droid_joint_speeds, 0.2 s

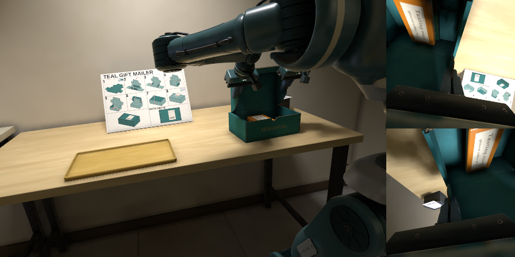R joints 52 20 -58 106 23 -94 58, 535 -50 171, 62 5 -78, -6 100 1, 2. L joints 79 46 -89 116 43 -76 77, 523 168 170, 61 1 -79, -2 100 0, 2. Torso joints 406. Base. Camera -390 519 380, 93 -17 -33, -21 -97 -8

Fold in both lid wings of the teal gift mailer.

[-0.14, -0.06, -0.22, 0.15, -0.59, -0.07, 0.45, 1.00, -0.14, -0.15, -0.07, 0.15, -0.53, -0.35, 0.64, 1.00, 0.000, 0.000, 0.000, 0.00]
